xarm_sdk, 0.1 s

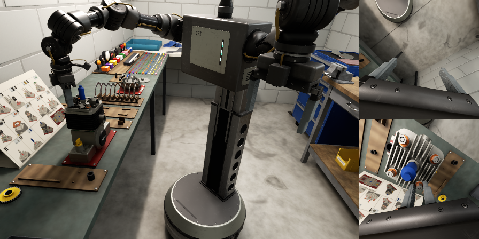R 679 -194 1063, 0 0 -100, 5 100 0, 21. L 440 486 1226, 0 0 -100, 0 100 0, 110. Base. Camera 878 670 1442, -58 -65 -49, -76 65 5
right.set_servo_cartesian([678.9, -194.1, 1062.8, -180.0, -0.1, 176.9])
right.set_gripper_position(162)
left.set_servo_cartesian([439.7, 486.0, 1225.7, -180.0, 0.0, -180.0])
left.set_gripper_position(850)
base.move(0.0, 0.0, 0.0)

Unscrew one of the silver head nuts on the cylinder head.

right.set_servo_cartesian([679.1, -193.9, 1063.6, -179.9, -0.1, 166.9])
right.set_gripper_position(0)
left.set_servo_cartesian([439.6, 486.0, 1225.8, -180.0, 0.0, -180.0])
